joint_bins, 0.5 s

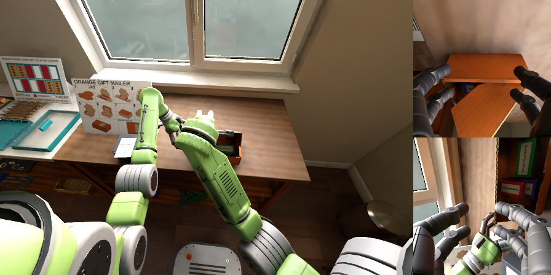R joints -46 -22 83 75 6 -117 -111, 508 48 278, 76 1 -65, -65 0 -76, 33, tips 18 -25 147, 18 25 147, -18 25 147, -18 -25 147. L joints 7 10 61 37 80 -141 -124, 581 156 103, 0 -41 -91, 100 1 0, 84, tips 18 50 146, 18 -50 147, -18 -50 147, -18 50 147. Torso joints 728. Base. Head 5 51. Camera 108 8 709, 63 6 -78, 9 -100 0

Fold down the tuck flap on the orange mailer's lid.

129 127 128 129 128 129 127 68 128 128 128 128 128 128 128 128 128 128 128 128 128 128 127 129 127 129 127 170 128 128 128 128 128 128 128 128 128 128 128 128 128 128 128 128 128 128
